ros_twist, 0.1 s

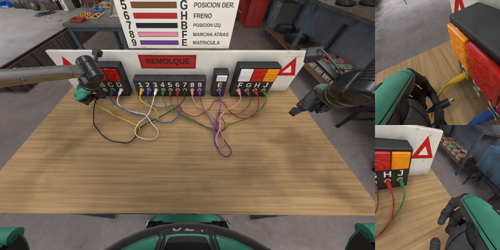R 435 -349 138, 20 17 -97, 64 -77 0, 13, tips 17 27 106, 18 66 108, 6 43 74, -10 40 66, -22 39 59. L 590 402 46, 31 -2 -95, 0 -100 2, 1, tips 19 -35 106, 18 -56 108, 6 -45 62, -10 -44 55, -22 -42 50. Base. Head 0 46. Camera 128 0 451, 61 0 -79, 0 -100 0

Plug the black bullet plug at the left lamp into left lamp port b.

right_twist: {linear: {x: 0.000, y: 0.000, z: 0.000}, angular: {x: 0.00, y: 0.00, z: 0.00}}
right_gripper: {position: 0.013}
right_thumb: {thumb_x: 0.000, thumb_y: 0.000, thumb_z: 0.000}
right_index: {index_x: 0.000, index_y: 0.000, index_z: 0.000}
right_middle: {middle_x: 0.000, middle_y: 0.000, middle_z: 0.000}
right_ring: {ring_x: 0.000, ring_y: 0.000, ring_z: 0.000}
right_little: {little_x: 0.000, little_y: 0.000, little_z: 0.000}
left_twist: {linear: {x: 0.037, y: 0.003, z: -0.039}, angular: {x: -0.01, y: 0.30, z: 0.01}}
left_gripper: {position: 0.000}
left_thumb: {thumb_x: 0.000, thumb_y: 0.000, thumb_z: 0.000}
left_index: {index_x: 0.000, index_y: 0.000, index_z: 0.000}
left_middle: {middle_x: 0.000, middle_y: 0.000, middle_z: 0.000}
left_ring: {ring_x: 0.000, ring_y: 0.000, ring_z: 0.000}
left_little: {little_x: 0.000, little_y: 0.000, little_z: 0.000}
cmd_vel: {linear: {x: 0.000, y: 0.000}, angular: {z: 0.00}}
head: {pan: 0.00, tilt: 0.00}
